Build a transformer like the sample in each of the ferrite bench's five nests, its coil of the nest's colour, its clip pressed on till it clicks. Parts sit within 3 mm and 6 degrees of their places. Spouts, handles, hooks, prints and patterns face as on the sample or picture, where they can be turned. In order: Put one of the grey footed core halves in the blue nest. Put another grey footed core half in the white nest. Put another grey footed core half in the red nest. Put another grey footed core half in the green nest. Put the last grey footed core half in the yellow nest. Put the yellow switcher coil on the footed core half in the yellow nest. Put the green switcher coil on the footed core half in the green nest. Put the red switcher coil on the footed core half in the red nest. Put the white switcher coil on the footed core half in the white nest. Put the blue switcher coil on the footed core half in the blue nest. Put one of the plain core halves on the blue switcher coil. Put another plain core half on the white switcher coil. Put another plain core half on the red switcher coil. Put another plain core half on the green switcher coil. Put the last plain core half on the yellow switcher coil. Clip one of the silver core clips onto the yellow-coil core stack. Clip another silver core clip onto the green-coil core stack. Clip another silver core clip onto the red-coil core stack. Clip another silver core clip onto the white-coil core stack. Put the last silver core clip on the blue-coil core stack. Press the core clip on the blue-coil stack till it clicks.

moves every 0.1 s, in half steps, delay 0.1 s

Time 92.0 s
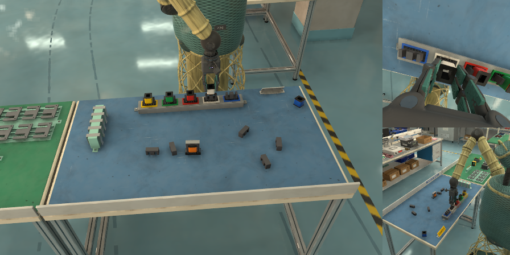C544 R513724559500600500400500493036e444569573

hold
R502500500
R504500500
hold
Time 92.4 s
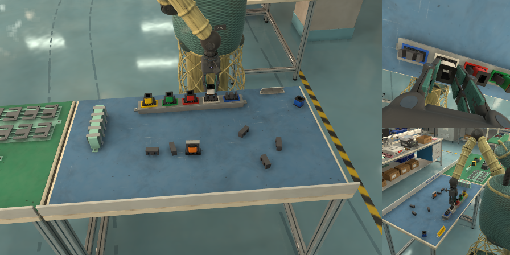C544 R514724559500600500400500493036e444569573

hold
hold
R500504502
R502510500
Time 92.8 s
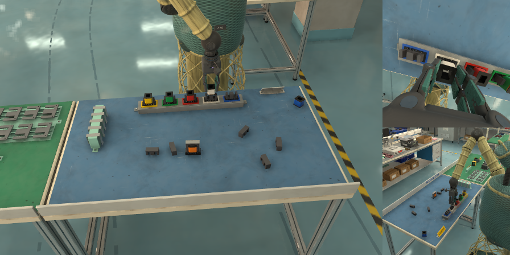C544 R514724559501600500400501493036e445569573

R502514500
R500514500e512508490
R500514500e510508490
R502514500e514506490
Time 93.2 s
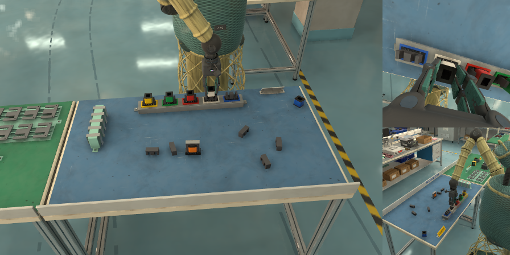C544 R514728559500600500400500493036e447570571

R502514500e514506492
R500514500e512506494
R500510502e510504494
R500506502e508502496
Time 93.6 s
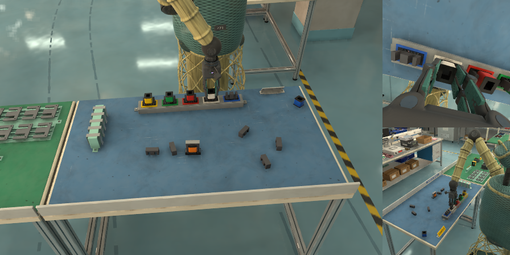C544 R514731559500600500400500493036e450571569

Re506502498
hold
hold
R500504500500498500514
hold
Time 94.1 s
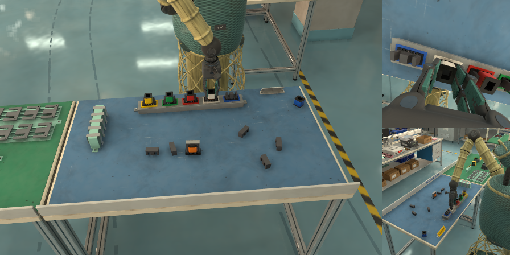C544 R514731559500600500400500493036e450571569

hold
hold
R500488500
R500472500
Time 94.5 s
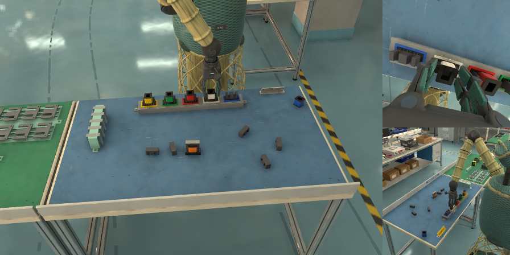C544 R514730559500600500400500492050e450571569

R514462502500500500504e480488518
R540460500500498500500e496492510
R570468498500492502500e528500496
R594486498500486502500e558510478
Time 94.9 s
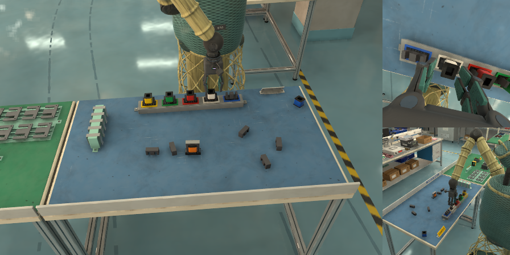C544 R520723559500600500400500491054e450569571

R608500496500482500500e576520468
R610508496500480498500e582526468
R610512498500480498500e582530468
R610512498500480498500e580534470
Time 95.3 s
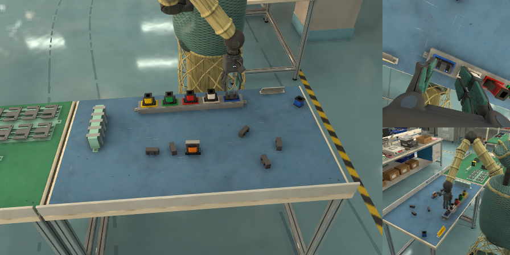C544 R543723558500600500403500477054e468574564

R608512496500480498500e578536472
R608512496500480498500e576538476
R608512498500478500500e576540478
R610512498500478500500e576542480
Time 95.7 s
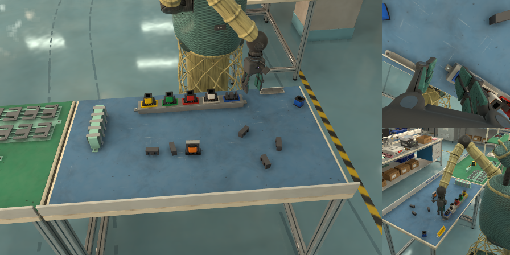C544 R567726557500600500407500462054e486583559

R608512496500480498500e574542484
R608512496500480498500e574544488
R608512498498480498500e574548490
R608512498498480498500e572548492
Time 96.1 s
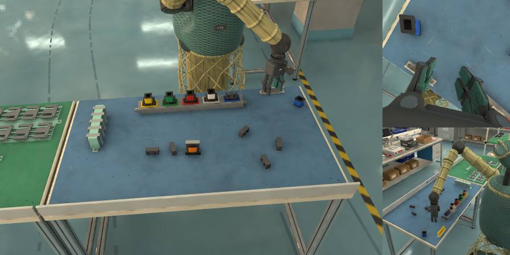C544 R591728557499600500415500448054e502593555

R608514496500482498500e574550496
R606516496500482498500e576552500
R588522498498486498500e566548502
R558526498e548538502
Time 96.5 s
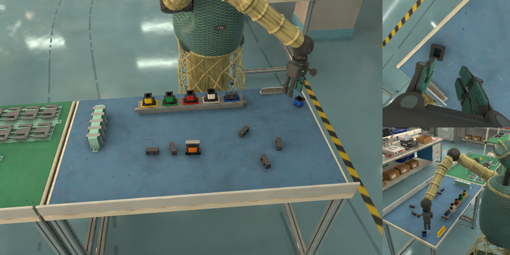C544 R614731556500600500423500437054e518605555

R530522498
R510510498
R500502500500500500500
hold
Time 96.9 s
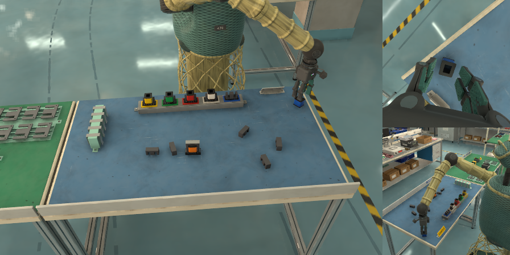C544 R620735556500600500424500436054e522608555

hold
R500508496
R498520496
R498526498
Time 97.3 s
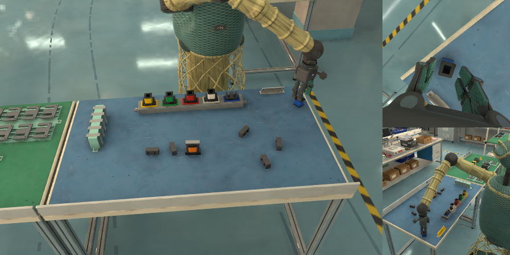C544 R620737556500600500424500436054e523609555

R500526500
R500522500
R500516500
R500510500
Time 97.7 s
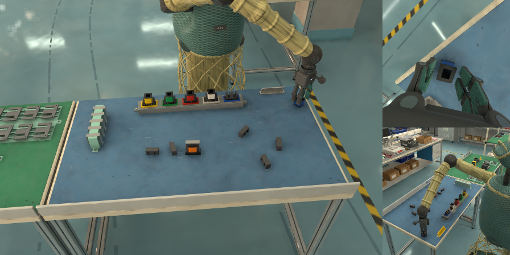C544 R620742555500600500423500436054e525612555

hold
hold
R500500500500498500478
hold
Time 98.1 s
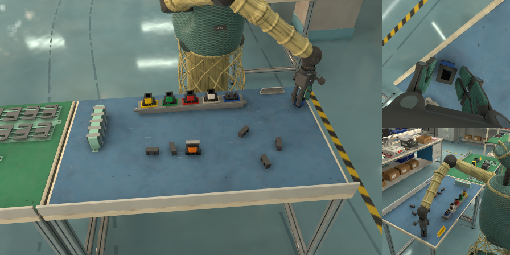C544 R620743555500600500424500435051e525612555

hold
hold
R500498502
R498482502500502500495e490492498
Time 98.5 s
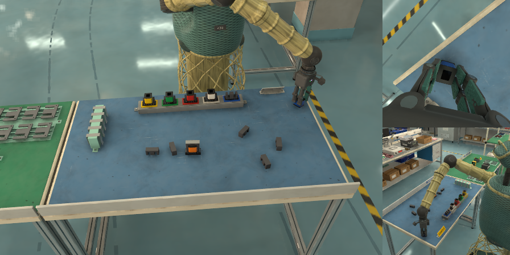C544 R620742556500600500424500435036e525612555

R490464502e480478500
R464448502500508500500e460454502
R438442504500516500500e440438504
R416450506500520500500e430434506
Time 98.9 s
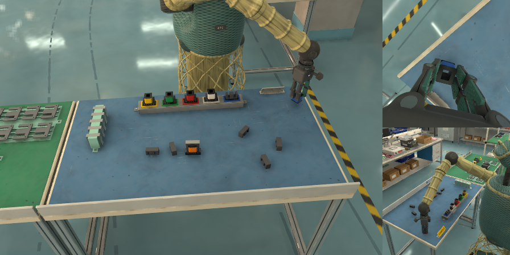C544 R610731556500600499419500442036e516603555

R402464506500522500500e426438508
R398476506502524500500e426442510
R396482506502526500500e428446512
R394484506500526502500e430450514
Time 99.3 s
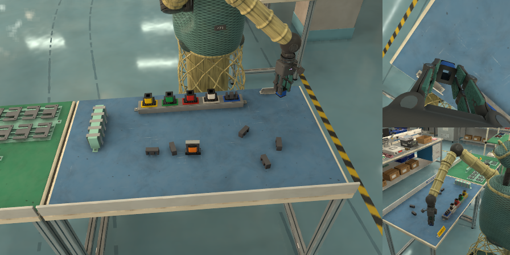C544 R591727557501600500410501456036e500589558

R394484506500524502500e430452516
R394486508502524502500e430454518
R394486508502526502500e428456522
R396486506500526502500e428458526
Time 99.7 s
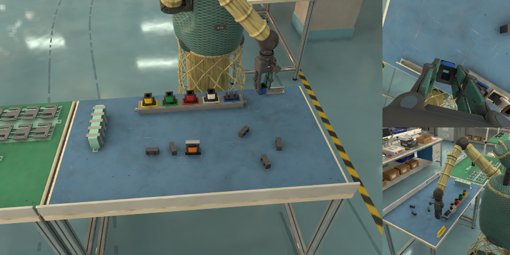C544 R567724559501600500404501473036e484579562

R396486506500524502500e428460526
R396488506500522500500e428462526
R400494506500520500500e434468526
R426504506500514502500e458484516
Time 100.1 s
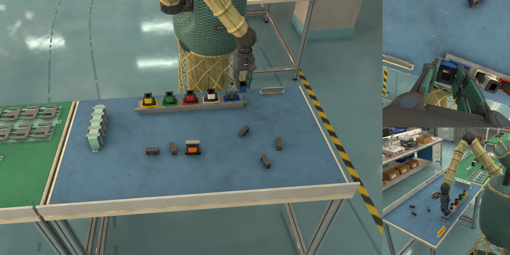C544 R543722561501600499400501491036e469571568

R456514504e482496506
R480512500e498500500
hold
hold
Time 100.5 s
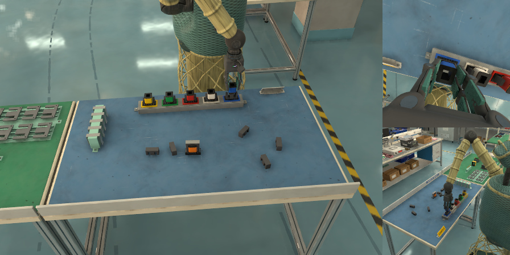C544 R539724561500600499400500493036e466570568

hold
R502506500
R502512500
R502514500
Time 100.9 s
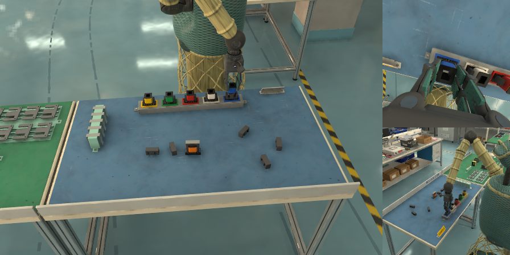C544 R539725561500600500400500493036e468570568

R500514500
R500514500
R500516500
R502514500
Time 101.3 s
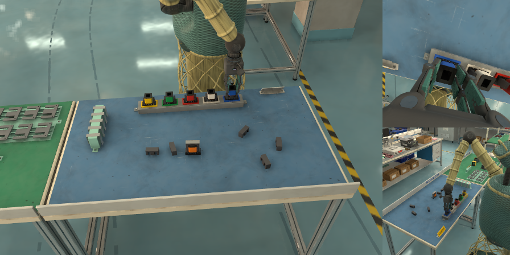C544 R539729561500600500400500493036e471572567

R500512500
R500510500
R500508500
hold
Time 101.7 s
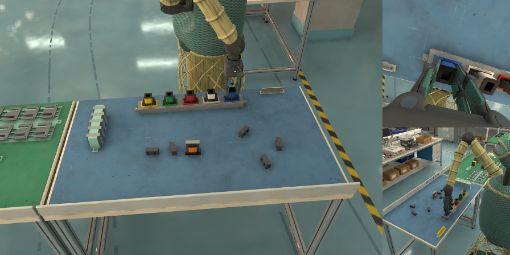C544 R539731561500600500400500492036e473572566

hold
R500502502500500500514
hold
hold
hold
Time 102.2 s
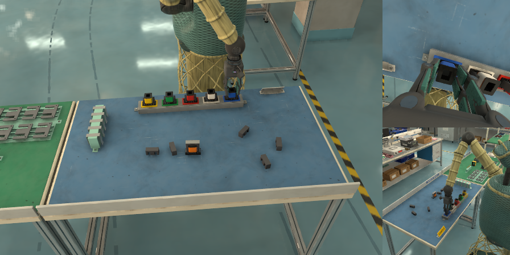C544 R539731561500600500400500492051e474573566

R500490500
R500474500
R502464488500496500523e456498502
R506462468500490500500
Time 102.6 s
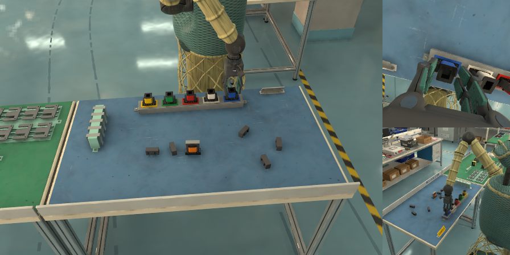C544 R539728560500600499400500492050e469572567

R510474446502480500500
R514490428502472500500
R516504418500466500500e466552456
R516512416498464500500e474556456
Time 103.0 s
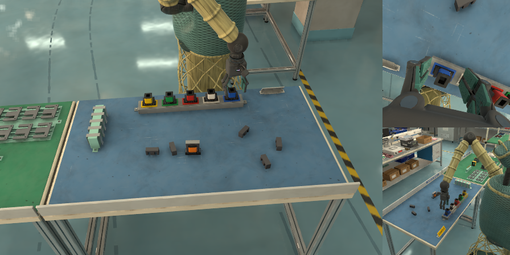C544 R541723547500600500403500475073e459580560

R514516418500464500500e482556458
R516516418500462500500e488556462
R518516418498464500500e492554464
R516520420498464500500e496554466
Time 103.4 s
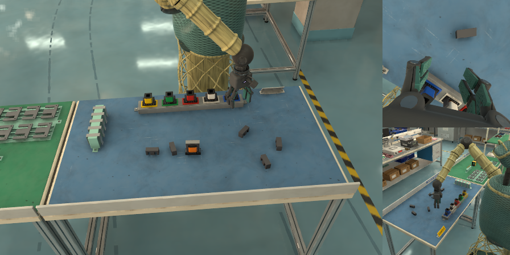C544 R545726529500600501414500449073e456593551

R516524422498464500500e500556466
R514532424498464500500
R512538438498472498500
R508540462498484498500
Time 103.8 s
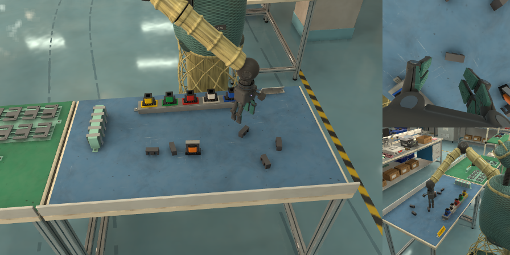C544 R548733512500600501431500428073e456605544

R506530482498492500500
hold
hold
hold
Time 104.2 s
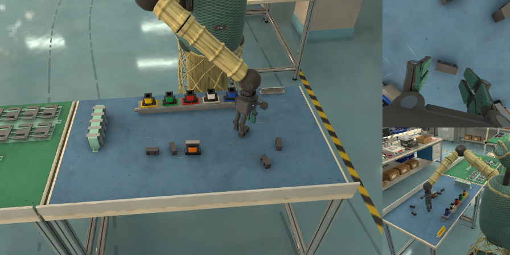C544 R549738508500600500435500424073e458608542

hold
R500500500
R500502500
R500512498
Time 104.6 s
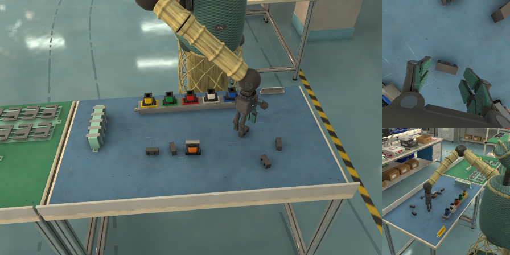C544 R548738508500600500435500424073e458608542

R502524498500498500500
R502530498e504522490
R500530500
R500526500
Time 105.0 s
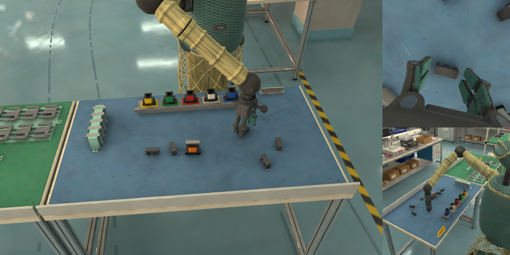C544 R549744508500600500436500424073e460612540

R500518500
R500510500
R500504500
R500502500
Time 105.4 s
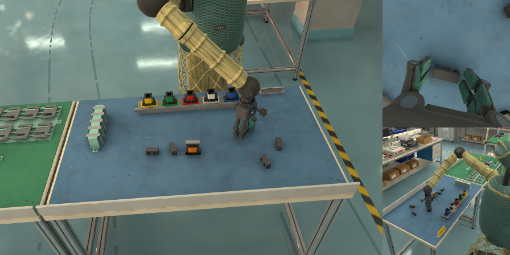C544 R549747508500600500436500424073e461613540

R500500502500500500460
R502500502500500500460
R502500500500500500460
R500500500500500500460
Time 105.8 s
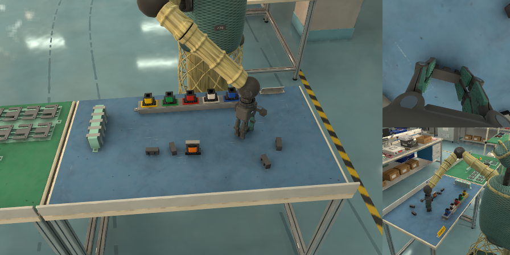C544 R549747508500600500436500424054e461613540

R500498500500500500490
R500484502500500500490
R498466510500504500490
R494450532500514500500e482460518
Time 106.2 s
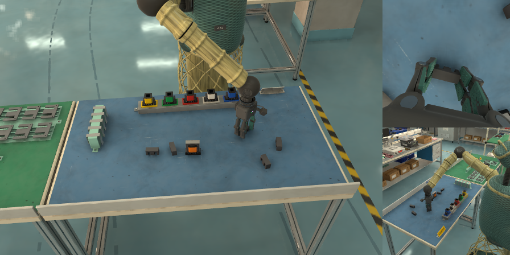C544 R548743508500600500435500424054e460611541

R490442554500524500500e482446526
R488446566500532500500e488436534
R486456574502534500500e494436536
R486464578502536500500e498438536
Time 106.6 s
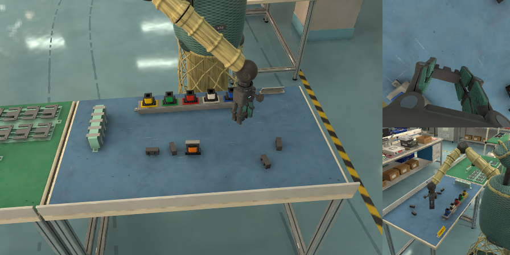C544 R545731524500600499418500443054e457597548

R486464578502536500500e500440538
R486466580502536500500e502440540
R486466580502536500500e504440544
R486466580500534500500e508440546
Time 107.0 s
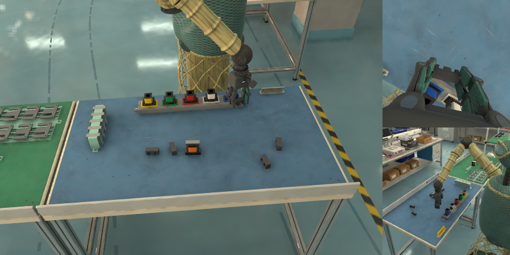C544 R543725539501600500406501465054e458583557

R486470580500534502500e510444546
R486478580502534502500
R486490576502530500500
R490506554502518500500
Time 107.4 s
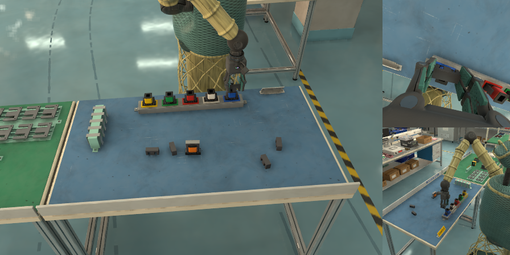C544 R539720557500600500401500489054e462571568

R496518530502508500500
R498516510
Re502502496
R500498502
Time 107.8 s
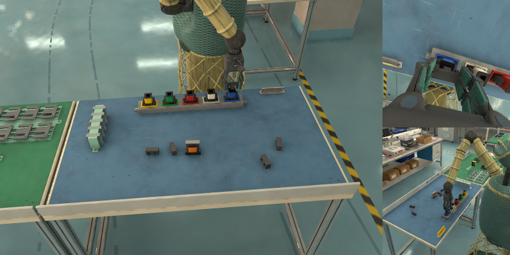C544 R539723561500600501400500492054e465570568

hold
hold
hold
R500506500e504504498
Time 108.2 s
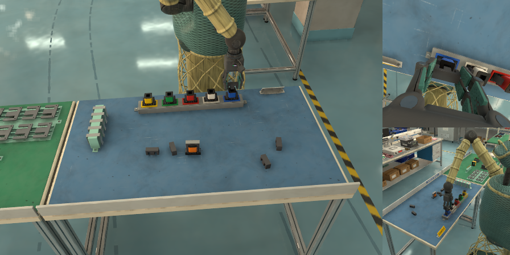C544 R539723561500600500400500492054e465570568

R500512500498502500500e508506496
R502514500e512506494
R502512500e512504496
R500514500e512504496
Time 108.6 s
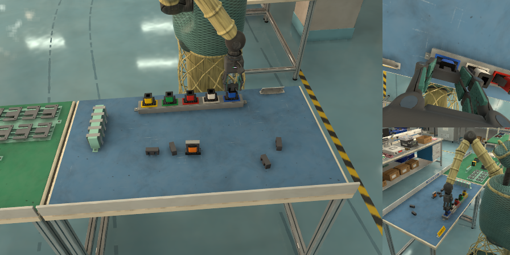C544 R539726561500600500400500493054e468571567

R500514500e512506494
R500514500e512504496
R500512500e512504496
R500510502e508504496
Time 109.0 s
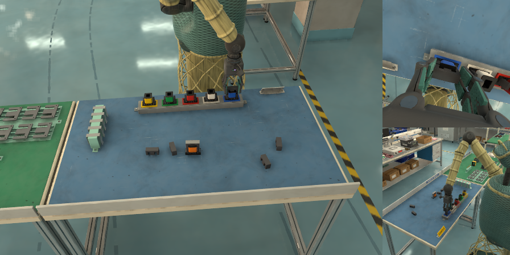C544 R539729561500600500400500493054e470573566

R500506500e506502498
R500504500e504502500
Re502500500
hold
hold
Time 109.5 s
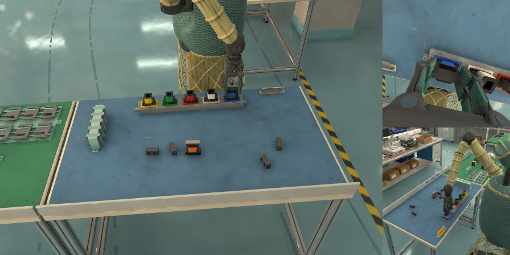C544 R539730561500600500400500493054e471573566

R500502500500500500515
hold
hold
hold
